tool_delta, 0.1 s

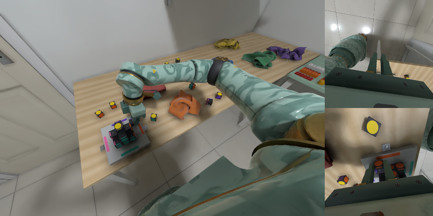R -119 402 247, -15 99 -8, 50 0 -87, 26. L -387 268 -26, 0 100 -1, -43 1 90, 12. Base. Head -30 52. Camera 450, 0 79 61, 100 0 0

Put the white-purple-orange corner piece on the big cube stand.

R494501505500500500474 L500500500 B500500500
